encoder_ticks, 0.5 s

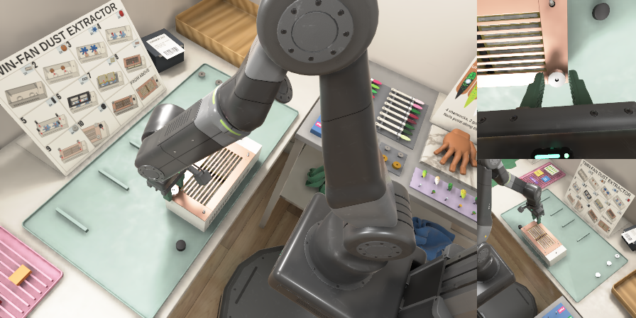R joints -21 39 104 0 37 -159, 465 86 95, 0 0 -100, -1 100 0, 35. Torso joints 470. Base. Camera 205 380 790, 21 -54 -82, -85 -51 12
1807,2490,3233,2044,2468,234,35,470,0,0,2048

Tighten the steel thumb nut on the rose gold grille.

1807,2491,3233,2044,2469,170,9,470,0,0,2048
